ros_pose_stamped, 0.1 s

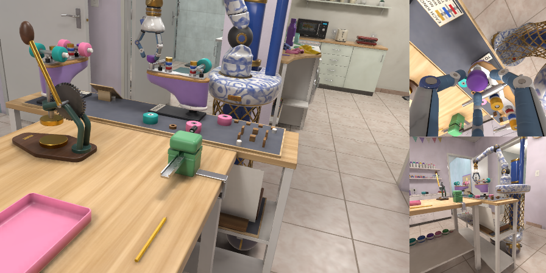R 335 -300 1017, 1 0 -100, -38 92 0, 52, tips 0 -34 146, 29 17 146, -29 17 146. Base. Camera 1567 248 1246, -90 -22 -39, -27 96 10
pose: {position: {x: 0.3346, y: -0.2999, z: 1.0167}, orientation: {x: -0.194, y: 0.981, z: 0.001, w: 0.005}}
gripper: {position: 0.0515}
thumb: {thumb_x: 0.0000, thumb_y: -0.0338, thumb_z: 0.1462}
index: {index_x: 0.0293, index_y: 0.0167, index_z: 0.1464}
middle: {middle_x: -0.0294, middle_y: 0.0167, middle_z: 0.1464}
base: {forward: 0.0000, left: 0.0000, turn_left: 0.000}

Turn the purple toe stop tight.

pose: {position: {x: 0.3346, y: -0.2999, z: 1.0164}, orientation: {x: -0.155, y: 0.988, z: 0.001, w: 0.005}}
gripper: {position: 0.0432}
thumb: {thumb_x: 0.0000, thumb_y: -0.0298, thumb_z: 0.1462}
index: {index_x: 0.0253, index_y: 0.0147, index_z: 0.1464}
middle: {middle_x: -0.0254, middle_y: 0.0147, middle_z: 0.1464}
